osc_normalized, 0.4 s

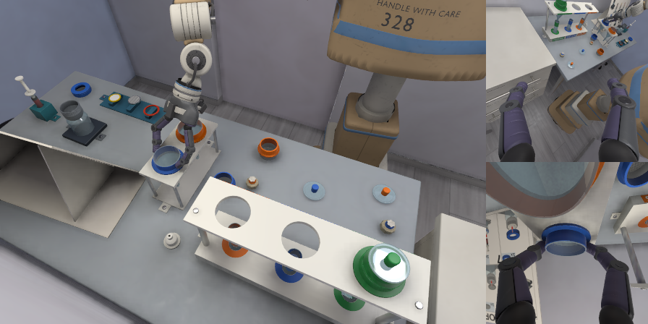R 500 -533 143, 57 -22 -79, 36 93 0, 59, tips 0 -40 146, 0 36 147. L 272 337 359, 40 -68 -61, -63 -69 36, 126, tips 0 75 146, 0 -74 147. Base. Camera 859 -237 688, -57 -17 -80, -27 96 -2

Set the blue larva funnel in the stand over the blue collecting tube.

[-0.002, -0.001, 0.215, 0.000, 0.000, 0.000, 0.31, 0.000, 0.038, -0.008, 0.000, -0.051, -0.014, 0.000, 0.000, 0.000, 0.000, 0.000, 0.000, -1.00, 0.000, 0.000, 0.000, 0.000, 0.000, 0.000, 0.000, 0.000, 0.000]
